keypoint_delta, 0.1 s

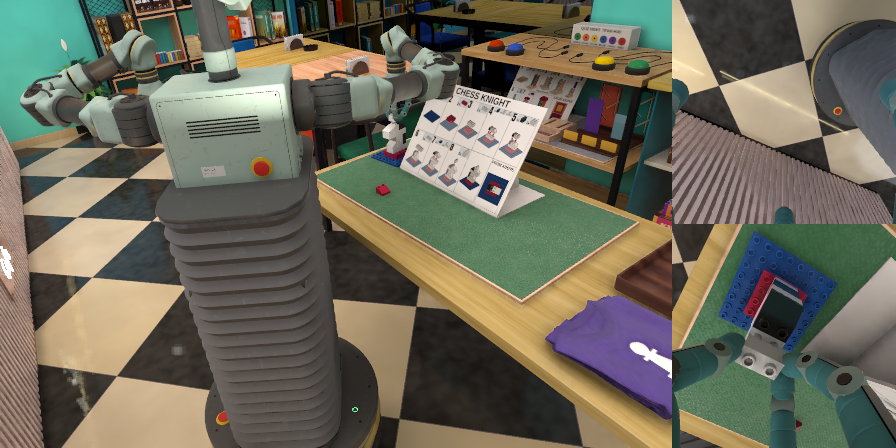R 153 540 1521, 0 100 -1, 63 0 -78, 17, tips 0 -39 146, 4 2 146, -5 2 146. L -555 450 1329, 0 100 0, 100 0 0, 142, tips 0 82 147, 71 -41 147, -71 -41 147. Base. Camera 702, -5 52 85, 100 10 0

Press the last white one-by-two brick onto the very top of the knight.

R500503500491500514511500488t500527491i468482470m531483471 L500500500500500500500500500 B500500500
